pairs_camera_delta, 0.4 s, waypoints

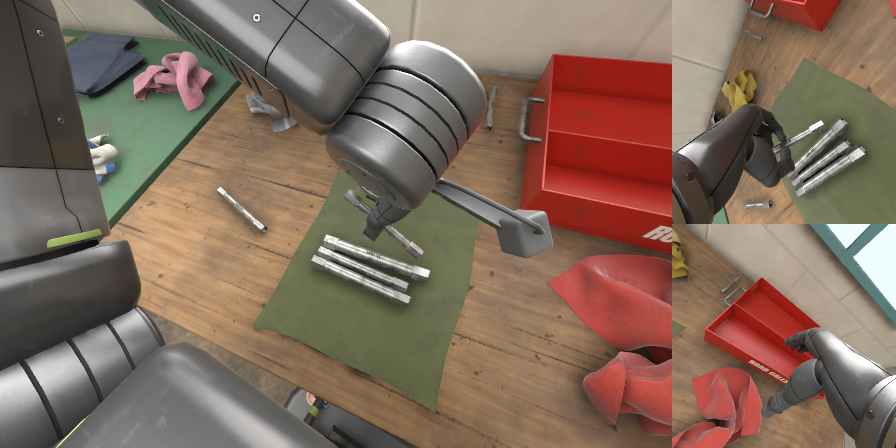R 386 -26 184, 12 51 85, 39 -81 43, 96, tips 15 -12 123, 21 106 124, 4 106 125, -13 107 122, -28 104 102. L 59 -1 380, -25 55 79, -53 61 -59, 3, tips 18 -34 106, 19 -57 108, 7 -45 64, -10 -43 57, -22 -42 51. Base. Head 30 47. Camera 1193, -12 -51 -85

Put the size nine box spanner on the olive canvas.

R: position x=+0 y=+0 z=+0 | L: position x=-12 y=+42 z=+4 rotation rx=-1.6 ry=-3.3 rz=-4.2 grip=-3 thumb thumb_x=+1 thumb_y=-4 thumb_z=-1 index index_x=+1 index_y=+5 index_z=-2 middle middle_x=+0 middle_y=+0 middle_z=-1 ring ring_x=+0 ring_y=+0 ring_z=+0 little little_x=+0 little_y=+0 little_z=+0
